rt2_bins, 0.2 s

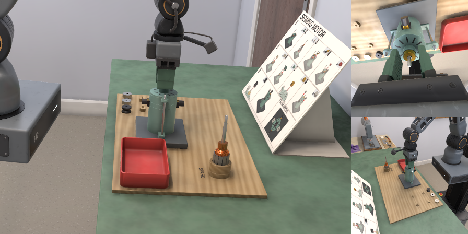R 448 96 951, 0 0 -100, 13 -99 0, 33. Base. Camera 505 -1205 1409, -2 92 -39, 99 5 8

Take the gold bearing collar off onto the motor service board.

0 128 128 128 128 128 126 217 128 128 128
